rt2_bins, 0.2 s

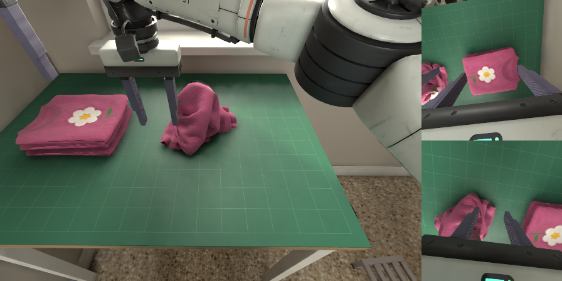R 491 120 861, -1 0 -100, 0 100 0, 63. L 488 372 977, 0 0 -100, 0 100 0, 128. Base. Head 0 48. Camera 149 0 1164, 67 0 -74, 0 -100 0

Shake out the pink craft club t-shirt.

0 129 129 126 128 128 128 136 128 129 128 128 128 128 0 128 128 128 128 128
